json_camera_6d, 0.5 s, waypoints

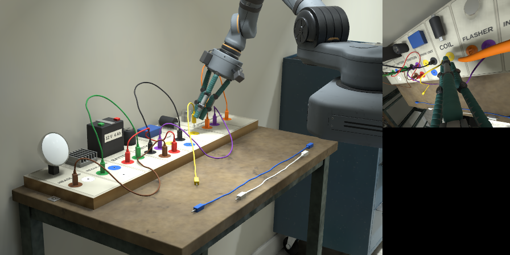R 22 -42 1827, -46 88 14, 19 -6 98, 14. Base. Camera 585, 1 -96 -29
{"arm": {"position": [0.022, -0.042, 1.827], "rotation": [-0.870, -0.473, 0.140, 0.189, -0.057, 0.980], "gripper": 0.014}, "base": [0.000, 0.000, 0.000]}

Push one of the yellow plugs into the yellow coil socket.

{"arm": {"position": [0.021, -0.019, 1.834], "rotation": [-0.869, -0.474, 0.141, 0.190, -0.058, 0.980], "gripper": 0.000}, "base": [0.000, 0.000, 0.000]}
